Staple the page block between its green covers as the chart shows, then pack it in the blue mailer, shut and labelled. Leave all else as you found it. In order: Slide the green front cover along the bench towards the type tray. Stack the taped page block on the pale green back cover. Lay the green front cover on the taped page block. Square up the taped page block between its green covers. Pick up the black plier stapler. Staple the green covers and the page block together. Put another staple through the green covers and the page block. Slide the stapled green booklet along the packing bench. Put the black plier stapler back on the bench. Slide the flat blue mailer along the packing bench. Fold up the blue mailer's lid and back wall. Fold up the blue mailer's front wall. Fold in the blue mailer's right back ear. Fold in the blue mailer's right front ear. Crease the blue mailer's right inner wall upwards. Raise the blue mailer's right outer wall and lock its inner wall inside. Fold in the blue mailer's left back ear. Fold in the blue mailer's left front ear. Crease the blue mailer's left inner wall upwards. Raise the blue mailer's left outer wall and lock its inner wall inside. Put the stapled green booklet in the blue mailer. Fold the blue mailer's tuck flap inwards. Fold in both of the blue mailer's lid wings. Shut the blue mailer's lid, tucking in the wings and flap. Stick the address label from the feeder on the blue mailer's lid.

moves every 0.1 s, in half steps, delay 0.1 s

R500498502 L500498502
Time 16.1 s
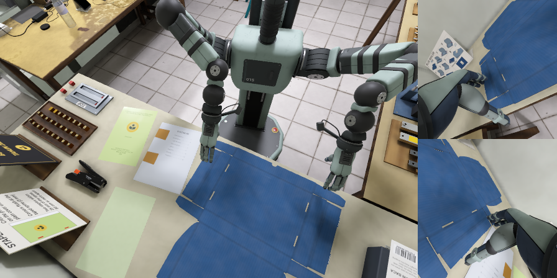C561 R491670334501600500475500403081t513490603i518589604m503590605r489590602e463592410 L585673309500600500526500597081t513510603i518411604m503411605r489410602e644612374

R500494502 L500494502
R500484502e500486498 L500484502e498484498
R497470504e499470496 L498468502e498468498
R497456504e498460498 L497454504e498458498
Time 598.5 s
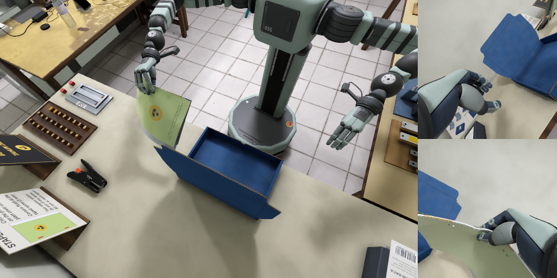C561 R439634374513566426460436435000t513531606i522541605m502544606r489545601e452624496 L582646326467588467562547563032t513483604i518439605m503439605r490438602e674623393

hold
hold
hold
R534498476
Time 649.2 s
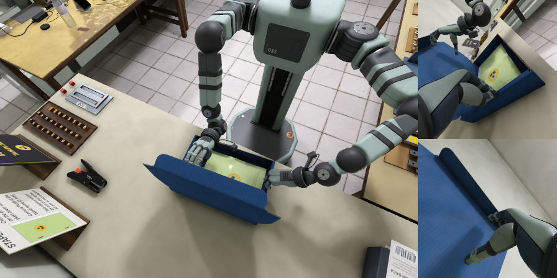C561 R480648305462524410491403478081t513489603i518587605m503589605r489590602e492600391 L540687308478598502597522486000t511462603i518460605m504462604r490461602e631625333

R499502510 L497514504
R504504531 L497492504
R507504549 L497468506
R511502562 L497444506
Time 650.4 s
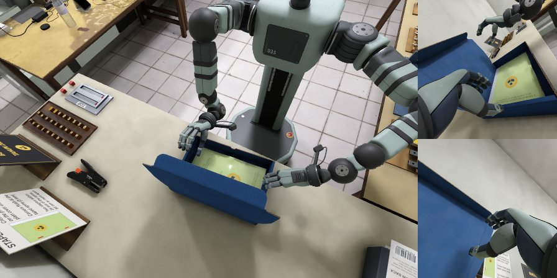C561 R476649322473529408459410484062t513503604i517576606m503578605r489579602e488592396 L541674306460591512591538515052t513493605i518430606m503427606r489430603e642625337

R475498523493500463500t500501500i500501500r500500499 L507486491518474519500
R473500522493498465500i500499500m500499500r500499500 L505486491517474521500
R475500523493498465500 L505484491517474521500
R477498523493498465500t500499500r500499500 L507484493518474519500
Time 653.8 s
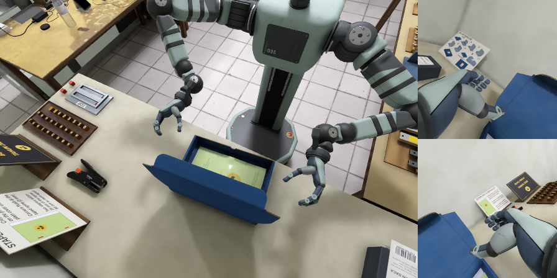C561 R455648341510517402400500490058t513504604i517575606m503575605r489575602e449602442 L548650290411518457457500590058t513496604i518425605m503426606r489425602e649641343

hold
hold
hold
B503493506
B510481517
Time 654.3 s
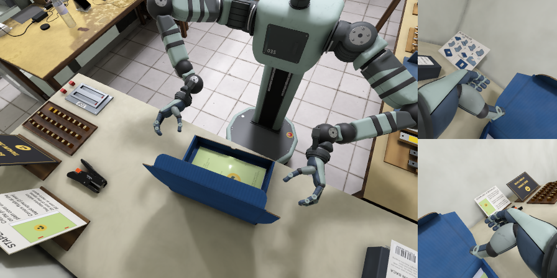C561 R455648341510518402400500490058t513504604i517575606m503575605r489575602e448602441 L548650290411517457457500590058t513496604i518425605m503426606r489425602e649641344

L495500503 B517468528
B521461533
B520462531
B515472523
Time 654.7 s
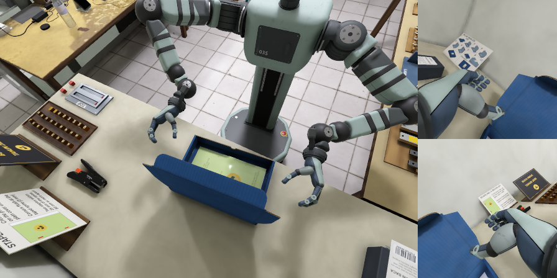C561 R449648333516518403401500483058t513504604i517575606m503575605r489575602e436603433 L546650289415518451450500587058t513496604i518425605m503426606r489425602e642642349

B507487512
hold
hold
hold
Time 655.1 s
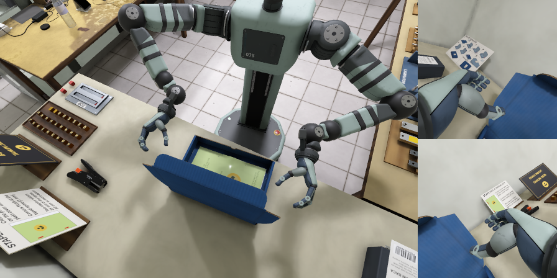C561 R445648328521517404402501479058t513504604i517575606m503575605r489575602e428602427 L544650288417518447446500584058t513496604i518425605m503426606r489425602e639641353

hold
hold
hold
hold
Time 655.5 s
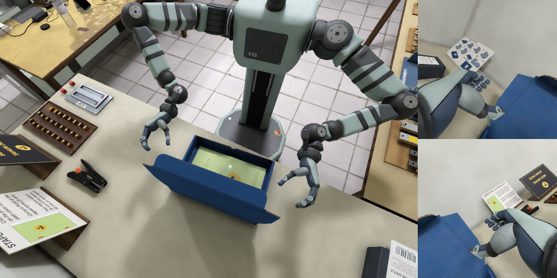C561 R446648328521518404402501479058t513504604i517575606m503575605r489575602e429603427 L544650288417518448447500585058t513496604i518425605m503426606r489425602e639641352

hold
hold
R487502476 L484500473
R475504450500498500500 L467502447500502500500
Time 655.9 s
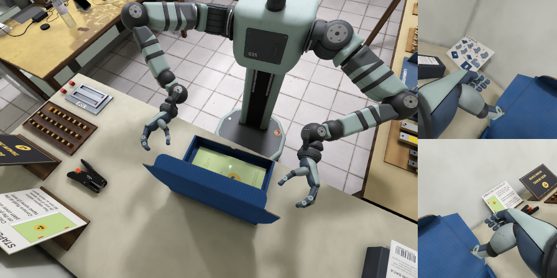C561 R446648328521517404402500479058t513504604i517575606m503575605r489575602e429602427 L545650288417517447447500585058t513496604i518425605m503426606r489425602e639641353

R475504436500490500500 L459502436500510500500
R481500433500482500500 L462502438500518500500
R487498434500478500500 L464498442500522500500
R489496438500478500500 L467496449500522500500e464502481
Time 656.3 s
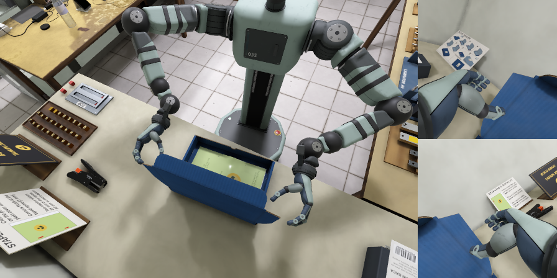C561 R441649315527517405404500472058t513504604i517575606m503575605r489575602e430604422 L536651275413517453453500588058t513496604i518425605m503426606r489425602e631642348

R493498463500486500500 L480496469500514500500
hold
hold
hold
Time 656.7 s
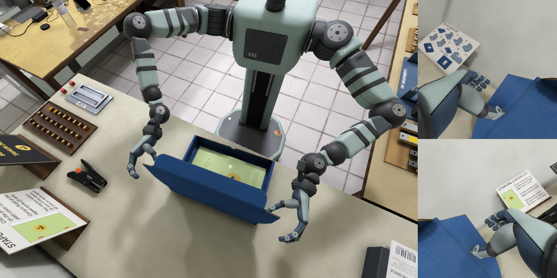C561 R440649306537517409407501462058t513504604i517575606m503575605r489575602e432605417 L531651268409517463462500593058t513496604i518425605m503426606r489425602e627642345

hold
hold
R500500500 L498502500
R500500500 L500500500
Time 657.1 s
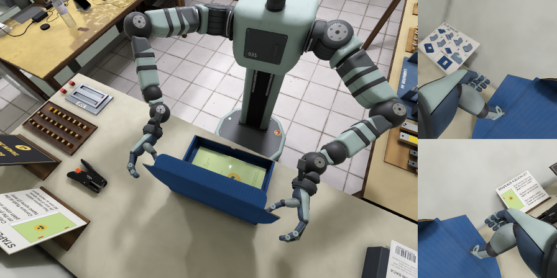C561 R440649306537517409407500462058t513504604i517575606m503575605r489575602e432605417 L532650268409517463462500592058t513496604i518425605m503426606r489425602e627642345

hold
L502498500
hold
hold
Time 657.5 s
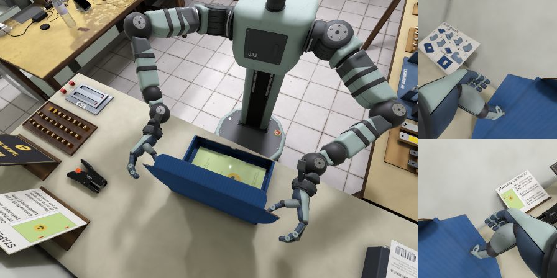C561 R440649306537517409407500462058t513504604i517575606m503575605r489575602e432605417 L531651268409517463462500592058t513496604i518425605m503426606r489425602e627642345

R510498499t500504500i500498500m500497500r500496500 L491498509t500495500i500504500m500503500r500503500
R519498497t500505500i500495500m500493500r500495500 L482498514t500494500i500506500m500505499r500506500
R525498495500500502500t500505500i500492500m500495500r500495500 L476498515t500494500i500506500m500505500r500509500
R525498493t500505500i500497500m500495500r500495500 L478496513t500495500i500505500m500505500r500505500
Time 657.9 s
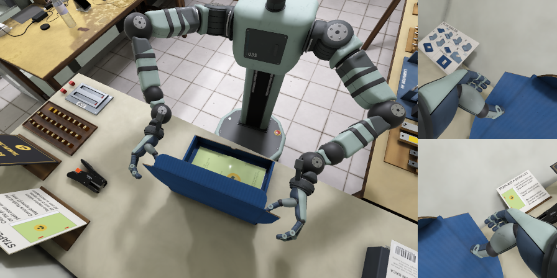C561 R442649305537517409407501462052t513507604i517572606m504572605r489572602e433605416 L529651269409517463462500593052t513493604i518429605m503428605r489427602e626642345

R525498493t500505500i500496500m500495500r500495500 L478496513t500495500i500505500m500505500r500505500
R521496495t500504500i500495500m500495500r500495500 L480496513500498500500t500497500i500502500m500501500r500505500
R516498502498514500500t500504500m500495500r500495500 L488496514500486500500t500487498i500508499m500504499
R511498510498528500500t500504500i500496500 L496498514500474500500t500499500i500502500m500503500
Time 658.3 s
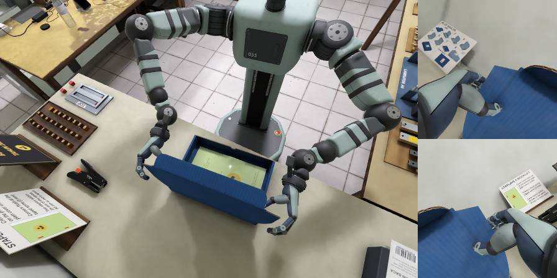C561 R447649304537518409407500462040t513513604i517566606m504565605r489566602e434605413 L525650271409517462462500592041t513487604i518434605m503434605r489435603e623643343

R510498512500534502500t500502500m500499500 L502498514498466500500t500501500m500502500e465518493
R511496510500534502500t500509499i500493499m500497499r500495500 L502498512498464500500t500497500i500502500m500501500r500504500
R509496507500532502500t500501500i500496500m500497500r500497500 L500500512500468500500t500492500i500504500m500502500
R509498507500530500500t500503500i500499500m500496500r500501500 L496498512500470502500t500493500r500504500
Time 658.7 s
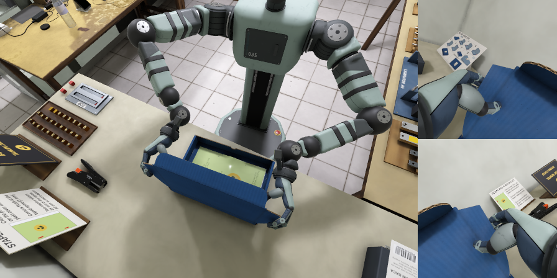C561 R448649305515517403401499484032t513517604i517561606m504562605r489562602e436607410 L525650273420517443442500581035t513484604i518437605m503436605r489438603e616645342

R511498508500528500500t500505499i500496499m500499500r500499500 L496498512500472502500t500493499i500504500m500502500
R513496506500526500500t501516496i500489497m500497499r500497499 L494498511500472500500t501492498i499506499m500503499r501503499
R514496504500528500500t503526491i500483495m500494498 L494498511500470500500t501490498i499507499
R514498504498528500500t503527489i500482494m500494497r501495499 L492498511498470500500t501490498i499508499m500503500
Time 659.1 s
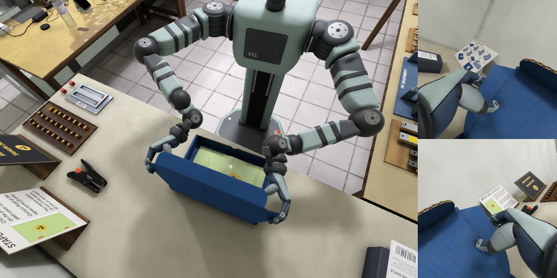C561 R449648306494517402400499506025t512522604i517560605m504558605r489561602e437622406 L525651275433518428426499568030t513481604i518438605m503439605r489439603e606640338

R514500502498528502500t503521491i500482495m500493498 L490496513498472500500t501490498i500508499
R514498502500526502500t502513495i499484495m500494498r500495499 L490496513500474500500t501491498i500509499m500503500
R512498502500518500500t501508498i499485496m500493499r500497500 L493496509500482500500t501491498i500510498m500503499
Rt501506499i499488497 Lt501492498i499511498m500503499
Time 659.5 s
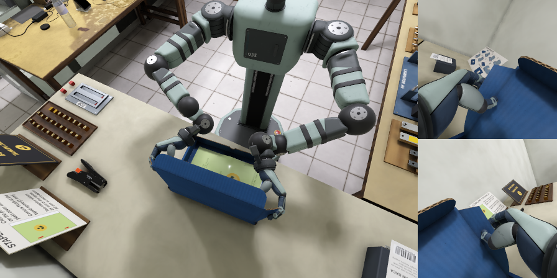C561 R450648307475517405403499526000t514540598i518551603m504553603r490556601e442635401 L525651276449518416414500551018t513471602i518440605m503442605r490441602e594632336

Rt501501500i500491498 Lt501493498i499511498m500503500r500502500
Rt500497502i500494499m500499500 Lt501494498i500511498m500503500
Rt499493503i500496499 Lt501493498i500511498m500504500r500502500
Rt499491503i500498500m500501500r500501500 Lt501492497i500512497m500504499r500502499
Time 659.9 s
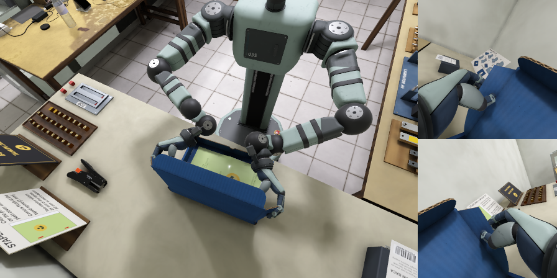C561 R450648307471517406404499529000t513539600i517550604m503552604r490555602e444637400 L525651276453518414412500548008t513465601i517444605m503446604r490443602e593631335

Rt499491503i500499500 Lt501490496i499513497m500504499r500502499
Rt500492503i500502501m500501501r500498501 Lt501492497i499511497
Rt500494502i500502500m500501501r500498500 Lt501495498i500508498m500502499
Lt500499500i500504499m500500501r500500501
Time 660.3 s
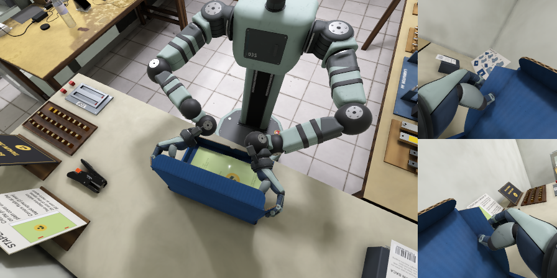C561 R450648307471517406404500529012t512529604i517554606m503554605r490556602e444637400 L525650276452518414412500548002t513463601i517449604m503449604r490445601e592631335

Rr500497500 Lt500502501i500502500m500499501r500499501
Lt500504501i500501500
Ri500497500r500496499 Lt500505501i500501500m500499500r500501500
Ri500496500 Lt499505502i500501500m500498500
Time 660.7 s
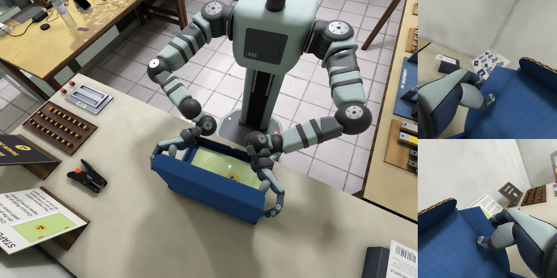C561 R450648307471517406404499529018t512525605i517557606m503554606r490556603e444637400 L525650276453518414412500548006t513465602i518447605m503448605r490444602e592631335

Rr500496498 L497498504t500505502
Ri500495499 Lt500506502i500502500r500501500
Ri500494499r500496499 Lt500505501r499502500
Lt500505501
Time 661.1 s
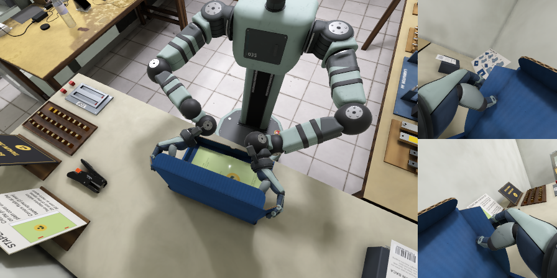C561 R450648307471517406404499529017t512525605i517556606m503554606r489555602e444637400 L525651276453518414412500548015t513472604i518444606m503446605r490444602e592631335

Ri500494499 Lt500504501i500504500
R508498501t500498500i500496499m500501500r500498499 L497496506t500507501i500502500m500498501r500499500
R514494504500496500500t500496500i501499499m500503500r500501499 L497492510t500508500i500501499m500496500r500498500
R517490506500494500500i501500499r500502499 L496488514498504500500t500507500i500501499m500497500r501497499
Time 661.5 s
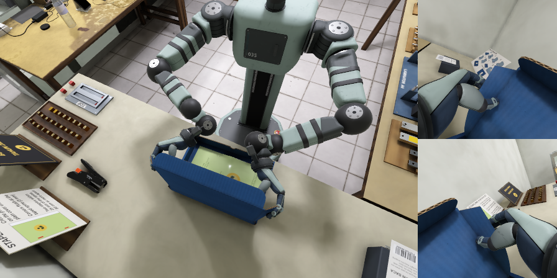C561 R450648308471517406404499529018t512524605i518554606m503555606r489555602e444637400 L525650276453518414412500548021t512477605i518442606m503445605r489444603e592631335

R517486506500494500500i500500499 L494486517498506500500t500503500i500502499
R515488508502494500500i500498499 L494486517500508500500t501500500i500502499m500498500r501498499
R517494508502492498500t501497500i500500499m500503500r501502500 L494492517500510500500t500502500i500499499m500495500r500495500
R519498507500490498500t501494500i500503499m500506500r501505500 L494496517500510500500r500495500
